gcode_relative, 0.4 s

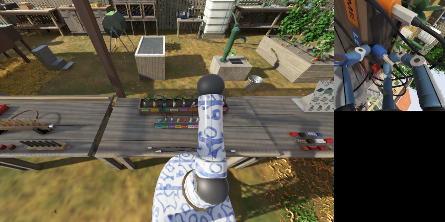R 664 -170 138, 74 -32 -59, 54 -25 81, 34, tips 0 -51 147, 13 1 143, -11 1 142. Base. Head 0 51. Camera 15 151 825, 63 0 -78, 0 -100 0

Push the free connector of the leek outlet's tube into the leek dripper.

G91 G1 X-0.6 Y-0.2 Z0.5 A2.2 B3.8 C-1.1 S35.5
M100 (thumb) 0.0 22.6 0.1
M100 (index) 24.3 11.9 15.8
M100 (middle) -25.8 13.6 16.8
